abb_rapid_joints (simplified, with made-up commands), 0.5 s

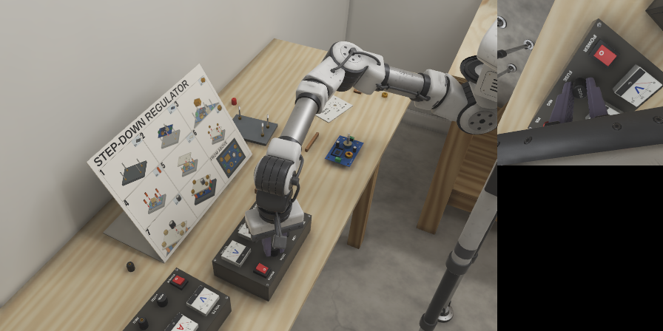R joints -34 111 -102 78 -67 84 140, 423 569 83, 0 0 -100, 53 85 1, 19. Torso joints 627. Base. Camera 43 1054 930, 48 -53 -70, -76 -65 -4
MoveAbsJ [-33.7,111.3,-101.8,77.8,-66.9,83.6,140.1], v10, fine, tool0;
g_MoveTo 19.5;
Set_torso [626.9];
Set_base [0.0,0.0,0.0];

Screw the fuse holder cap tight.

MoveAbsJ [-34.0,112.8,-104.0,77.9,-64.8,81.9,161.5], v20, fine, tool0;
g_MoveTo 34.5;
Set_base [-0.1,0.1,0.0];
